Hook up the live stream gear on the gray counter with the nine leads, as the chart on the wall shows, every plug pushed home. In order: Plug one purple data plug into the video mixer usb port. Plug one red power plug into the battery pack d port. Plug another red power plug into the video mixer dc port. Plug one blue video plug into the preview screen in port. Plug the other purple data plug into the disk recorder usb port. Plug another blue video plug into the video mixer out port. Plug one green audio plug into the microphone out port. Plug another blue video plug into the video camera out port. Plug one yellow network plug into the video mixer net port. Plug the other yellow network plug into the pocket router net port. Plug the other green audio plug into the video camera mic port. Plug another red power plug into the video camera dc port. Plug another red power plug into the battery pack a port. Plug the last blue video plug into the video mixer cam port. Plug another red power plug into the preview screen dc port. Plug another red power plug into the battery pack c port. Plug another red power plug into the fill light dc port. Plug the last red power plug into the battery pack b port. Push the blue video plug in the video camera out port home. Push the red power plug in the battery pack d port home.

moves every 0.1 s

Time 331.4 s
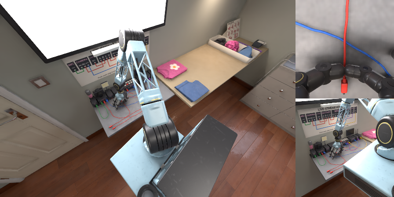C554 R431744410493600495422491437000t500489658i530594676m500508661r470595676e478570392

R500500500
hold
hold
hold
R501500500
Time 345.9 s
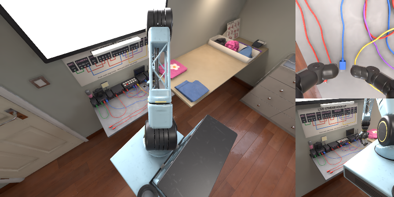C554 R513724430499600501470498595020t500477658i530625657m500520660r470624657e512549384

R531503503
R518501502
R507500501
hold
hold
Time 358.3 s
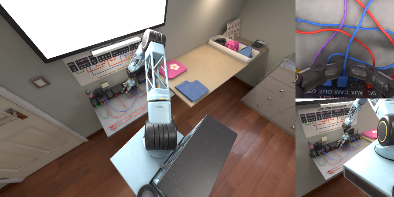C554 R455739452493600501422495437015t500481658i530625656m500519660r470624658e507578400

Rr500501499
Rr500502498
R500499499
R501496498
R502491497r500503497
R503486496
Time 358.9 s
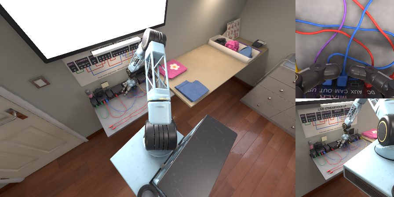C554 R456737452493600502422495437013t500480658i530625656m500517660r470622659e508576400

R504482495
R503484495
R502491497
hold
hold
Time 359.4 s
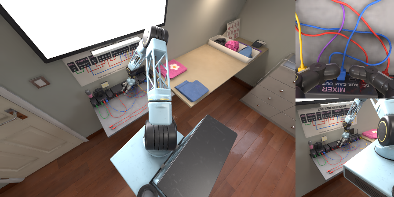C554 R457731450493600502422495437013t500480658i530625656m500517660r470622659e509571397

hold
R514495495500502500500
R528491490499506499500
R539487486499514499500
R539488484499523499500
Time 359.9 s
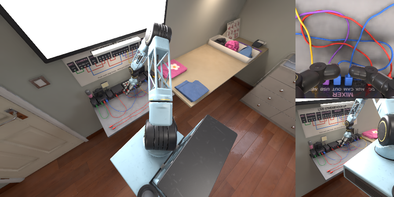C554 R465729447493600502417495444013t500480658i530625656m500517660r470622659e513565395

R540490484500530499500
R540491485499534498500
R539492485498536498500
R538493486498536498500
R537495486499536499500
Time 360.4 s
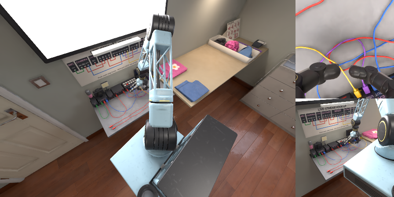C555 R486724439496600503400496500013t500480658i530625656m500517660r470622659e514554388

R537496486499535499500
R538498486498536499500
R539499486498535499500
R539500485498534499500
R538500485498531499500
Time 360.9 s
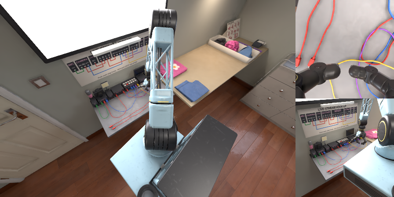C554 R505723432499600502419498558013t500480658i530625656m500517660r470622659e516549384

R537502485498527499500
R536503487499522500500
R532504488500513500500
R528504489500506500500
R517503493
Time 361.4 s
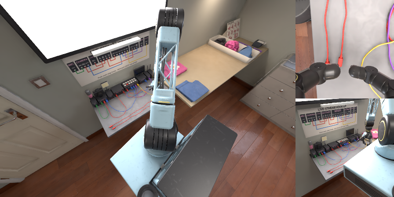C554 R522725426499600501442498581013t500480658i530625656m500517660r470622659e523548383

hold
hold
hold
R499511501500507500500
R499523502500513500500
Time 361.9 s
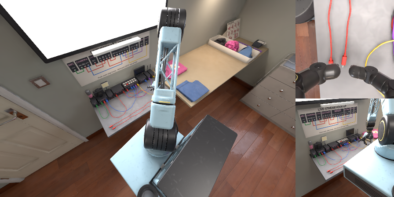C554 R524726426499600501444498583013t500480658i530625656m500517660r470622659e525549384

R499530502500517499500
R499528502500516499500
R500527500501512500500
R500526500501507500500
R500517500
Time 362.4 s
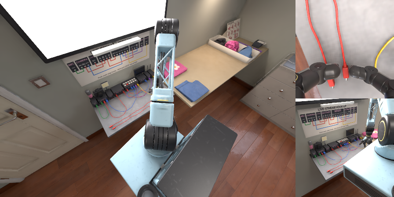C554 R524741426500600501465499594013t500480658i530625657m500517660r470622659e522561392

R499506500
hold
hold
hold
R499501500
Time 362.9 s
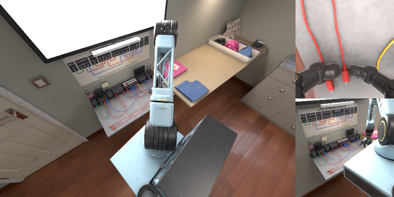C555 R524742426500600502465498594013t500480658i530625656m500517660r470622659e521562393

R500503500
R500506501500500501500
R501506501
R500506500
R499506499
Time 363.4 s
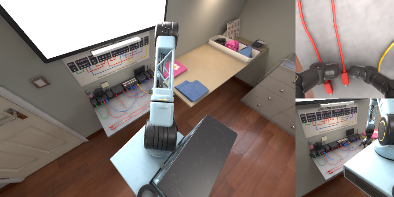C554 R524745426499600502465498594013t500480658i530625656m500517660r470622659e522565394

R499506499
R501504500
R500500500
Rt500500501
hold
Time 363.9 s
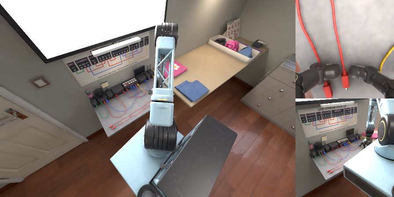C554 R523746426499600502465498594013t500481657i530625656m500517660r470622659e523566394

R500500500
hold
Rt500500501
Rr500502498
Rt500504500m500496500
Rt500505500
Rm500496500r500503497
Rt500504500m500495500
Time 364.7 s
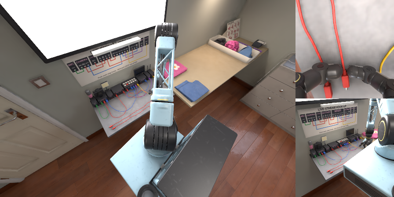C554 R523746426499600502465498594006t500485658i530625656m500514660r470621660e523566394

Rt500503500
Rt500503500m500495500
Rt500500499m500498499
Rt500504497i500495504m500492495r500501499
Rt500508495i500493506m500486492r500497502
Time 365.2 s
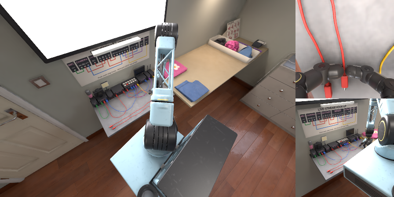C554 R523746426499600502465498594001t500486657i530624657m500511660r470621661e523566394

Rt500510494i500493506m500483490r500494505
Rt500509495i500492506m500486492r500492506
Rt500507497i500492506m500490495
Rt500504498i500492506m500494497r500495503
R501501499t500503499i500492505m500496498r500497502
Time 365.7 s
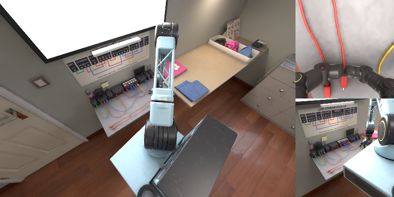C554 R523746427499600503465497594000t500487657i530615665m500509659r470616665e523565394

Ri500495503m500496498
Ri500509492r500508494
Ri500509493r500509492
Ri500509493r500509492
Ri500505496
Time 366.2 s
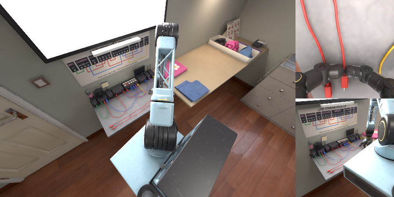C554 R524746426499600502465498594000t500487658i530622659m500510660r470621660e523566394

Rr500504497
Ri500502498
hold
hold
hold
hold
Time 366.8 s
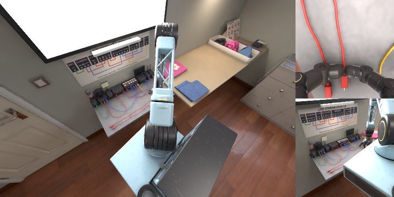C554 R524746426499600502465498594000t500487658i530625656m500510660r470624657e523566394

R496485503
R492471506500499500500
R489464509500491500500
R488469510500482500500
R487474515500475500500
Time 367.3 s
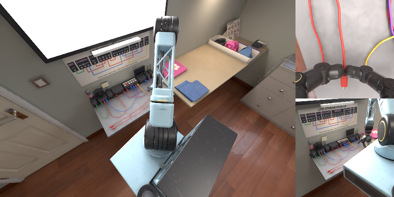C554 R520734429499600502454498589000t500487658i530625656m500510660r470625657e521556389

R486479518501471500500
R484484519501470500500
R485489520501470500500
R485493521501470500500
R485496521501470500500
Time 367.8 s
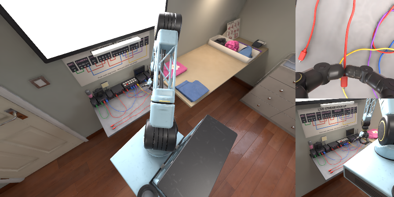C554 R512726439499600503416497554000t500487658i530625656m500510660r470625657e523554387

R485498520501470501500
R485500520501470501500
R486501520501470501500
R485501521501470501500
R485502521501470501500
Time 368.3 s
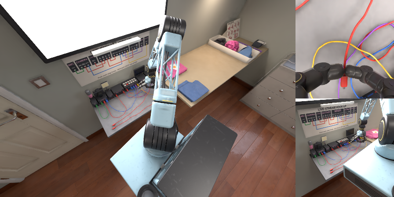C554 R505726449497600503400496504000t500487658i530625656m500510660r470625657e529559390

R485503521502470502500
R483504521502470502500
R483505522501471502500
R482508522501473501500
R483511522501476501500
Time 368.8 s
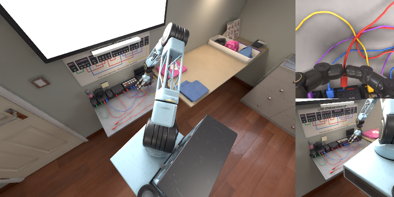C554 R497729460494600502411495454000t500487658i530625656m500510660r470625657e535570395

R482516522501482501500
R483520522501489501500
R485523519500495500500
R488521515
R493514508501500500500
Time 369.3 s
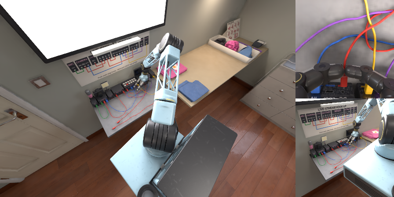C555 R489738470493600500422494438000t500487658i530625656m500510660r470625657e533585401

hold
hold
hold
hold
R498500503500499500500
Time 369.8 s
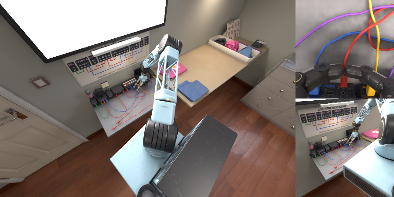C555 R488740471493600501422495438000t500487658i530625656m500510660r470625657e532586402

R496499506
R494500508
R494500508
R496500505
hold
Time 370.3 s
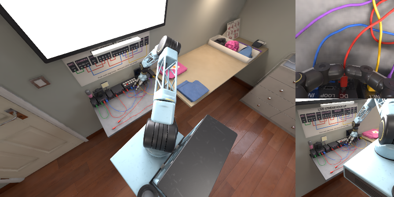C554 R486740474493600501422495437000t500487658i530625656m500510660r470625657e531588403

hold
hold
R498499501
R496499503
R494498505
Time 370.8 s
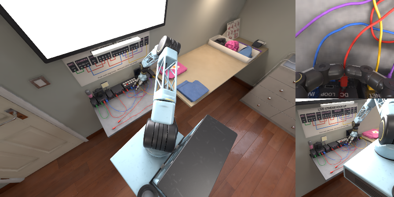C554 R486739474493600501422495437000t500487658i530625656m500510660r470625657e530588403

R493498505
R493498505
R493499505i500499501r500501499
R493500506
R492500507
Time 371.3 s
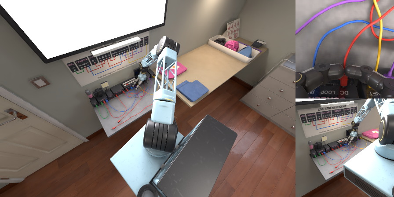C554 R485739475493600501422495438000t500487658i530624657m500510660r470625656e529589403

R492499507
R494499506
R494498506
hold
hold
R496499503
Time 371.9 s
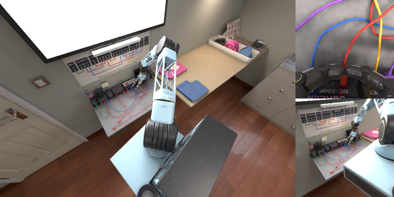C554 R484739475493600501422495438000t500487658i530624657m500510660r470625656e529589404

R498499500
R499499499
R500499498
R500499498
hold
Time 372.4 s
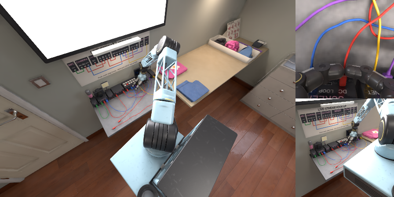C555 R484739475492600501422495437000t500487658i530624657m500509660r470625656e530588403

hold
hold
hold
R501500499
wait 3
Rt500497500i500501500m500505500r500499501
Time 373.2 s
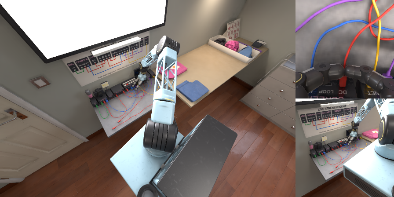C554 R485739474493600501422495437000t500487658i530624657m500509660r470625656e530588403

R501500499t500492500m500510500
Rt500491500m500511501
Rt500494500m500506501
Rt500498500m500501500
Rt500501500m500499500
R500499500
R500498499t500501501m500499500
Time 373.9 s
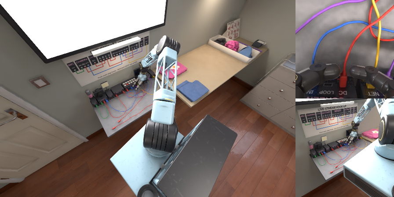C554 R485739474493600501422495437014t500481657i530625657m500518660r470625657e530588403

R501496498
R502491497
R503485497
R504480495
R503483494
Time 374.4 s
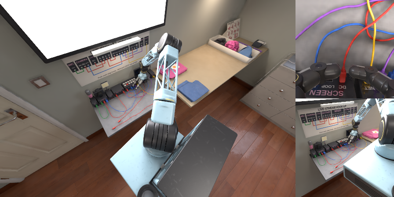C554 R486734473493600501422495437013t500481658i530625657m500517660r470625657e531583401

R502490497
hold
hold
hold
hold
hold
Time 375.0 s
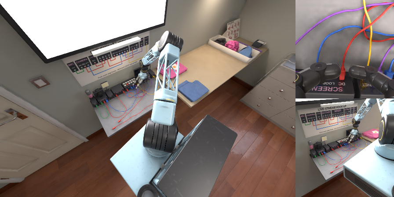C554 R486731472493600501422495437013t500481658i530625657m500517660r470625657e532581400

hold
R499500500
hold
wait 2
R494497487
R487494472500499500500
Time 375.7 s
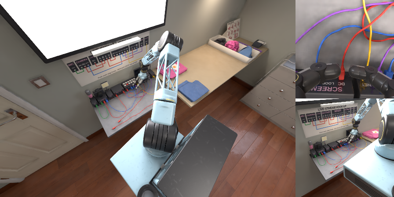C555 R486731470492600501422495437012t500481658i530625657m500517660r470624657e531580400

R480491459500494499500
R477490454500488499500
R476491451499481499500
R476492449499477500500
R476492449499474500500
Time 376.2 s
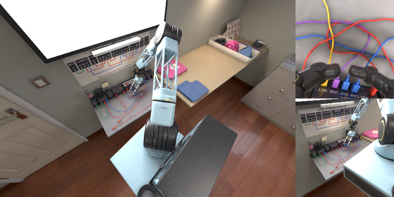C554 R475727448494600500439496421012t500481658i530625657m500517660r470624657e525567395

R476493450499472499500
R476494450499470499500
R476495449499469499500
R477495450500468499500e487489494
R476496450500468499500
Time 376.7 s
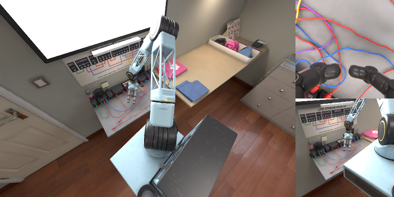C554 R463724422497600497487497401012t500481658i530625657m500517660r470624657e518559391

R476497449500468499500
R475498449500468499500
R476499449500468499500
R476499450500469499500
R476500450500471500500
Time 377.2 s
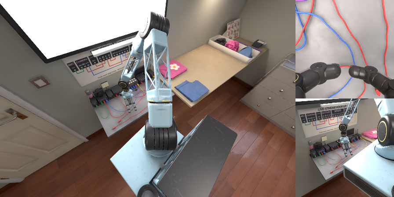C554 R451723397500600498542498409012t500481658i530625657m500517660r470624657e505553387

R476501449500472500500
R476502449500474500500e466497493
R476502450500478500500
R478503453500484500500
R480503459500490500500
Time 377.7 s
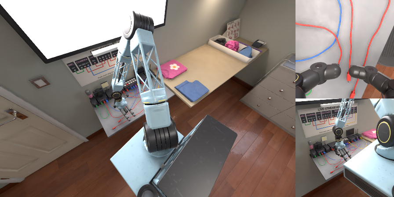C554 R438725372501600499575498434012t500481658i530625657m500517660r470624657e486551382

R483502465500495500500
R487502473
R493502484
R498501494
hold
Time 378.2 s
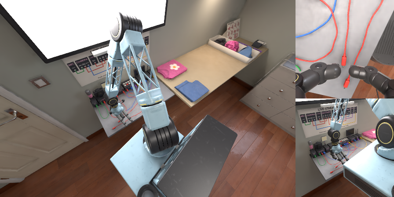C554 R433726360501600499578498437012t500481658i530625657m500517660r470624657e475551378

hold
hold
R500518498500502500500e491517508
R500536497500504500500
R499545496499504499500
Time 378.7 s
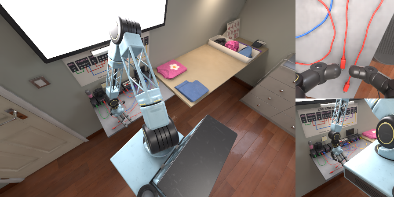C554 R433732360501600499576498435012t500481658i530625657m500517660r470625657e472557381

R499538498500503500500
R500523498
R501509500
hold
hold
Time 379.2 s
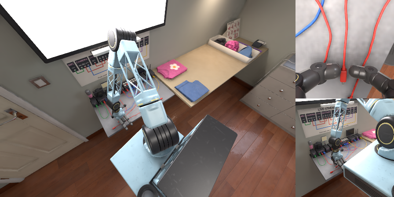C554 R433743359501600499575498433012t500481658i530625657m500517660r470624657e467567385

hold
hold
R500502500
R500504500
R500506500
R500506499
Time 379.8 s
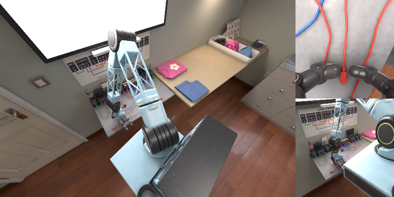C554 R433744359501600499575498433012t500481658i530625657m500517660r470624657e467568386

R500506499
R500506500
hold
R500502500
R500500500t500499500
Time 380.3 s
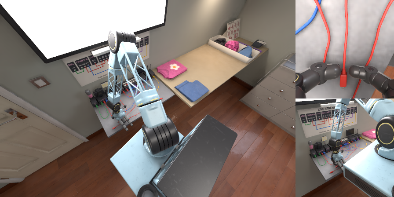C554 R433746359501600499575498433012t500482658i530625657m500517660r470624657e466570387

hold
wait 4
Rt500503500m500497500
Rt500505500m500495500
hold
Rt500504500m500495500
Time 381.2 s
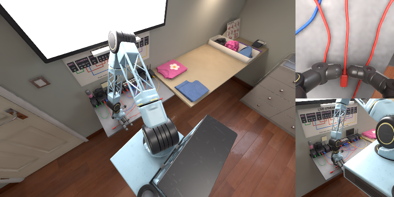C554 R433746359501600499575498433006t500484657i530625657m500513660r470624657e466570387

Rt500503500m500495500
Rt500503500m500495500
Rt500500499m500498499
R501500500t500504497i500497503m500492495r500496503
Rt500508495i500493506m500486491r500493506
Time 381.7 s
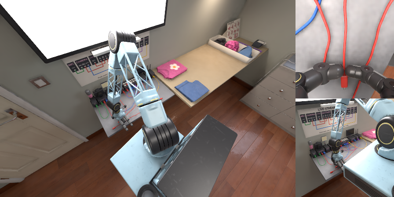C554 R433746359501600499575498433001t500486657i530625657m500510660r470624658e466570387

Rt500510495i500492507m500484491r500493506
Rt500508496i500492506m500487493r500492506
Rt500505498i500492506m500492496r500492506
Rt500503499i500493505m500495498r500492506
Ri500494504m500496498r500492505
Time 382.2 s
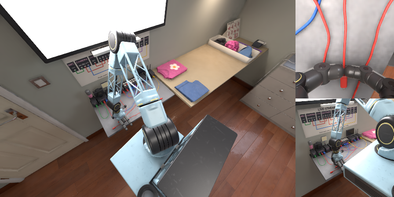C554 R433746359501600499575498433000t500487658i530613667m500509660r470612667e466570387

Rr500496503
R500498501i500498501r500499500
R500485506i500498501r500499500
R501470512500501500500r500500499
R501462520500508500500e520462486
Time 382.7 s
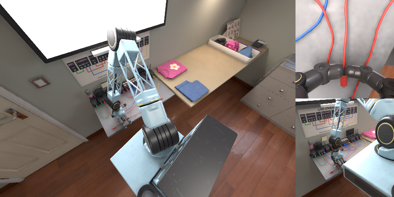C555 R433740361501600499574498433000t500487658i530608669m500509660r470607670e468563383

R502465525500517500500e530470493
R501473532499525500500i500502499r500502499
R500480535499530501500i500503498r500502499
R499487536499532501500i500503498r500503498
R499492535500532501500i500503498r500503498
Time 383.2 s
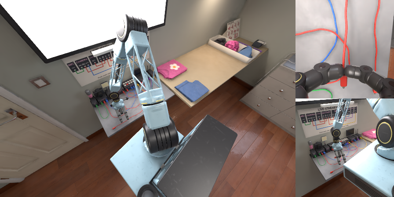C554 R433727377499600498540498408000t500487658i530610668m500509660r470610668e482553383

R499496535500532501500i500503498r500503498
R499498534500532501500i500503498r500503498
R500500533500532501500
R500501534501532501500i500502498r500502499
R499502534501532501500
